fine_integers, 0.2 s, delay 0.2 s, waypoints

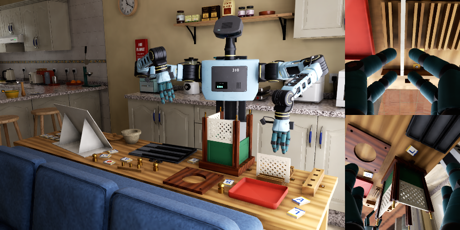R 409 -274 340, -3 21 -98, -99 -16 0, 112, tips 19 -66 131, 19 66 131, -19 66 131, -19 -66 131. L 517 249 146, 0 0 -100, -94 35 0, 15, tips 18 16 131, 19 -16 131, -19 -16 131, -19 15 131. Base. Camera 1811 119 556, -95 -25 -20, -25 97 -2
40903,-27405,34033,-22780,19454,2385,11170,1877,-6593,13125,1857,6595,13130,-1857,6640,13131,-1857,-6624,13110,51694,24909,14580,-17877,25785,-12,1496,1849,1563,13105,1857,-1554,13081,-1857,-1553,13114,-1857,1548,13059,0,0,0

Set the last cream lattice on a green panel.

40897,-27485,34013,-22673,19537,2406,11170,1883,-6588,13129,1857,6589,13136,-1857,6638,13135,-1857,-6617,13116,51745,25018,10920,-17827,25895,-110,656,1849,1063,13105,1857,-1154,13081,-1857,-1053,13114,-1857,1148,13059,19,33,1
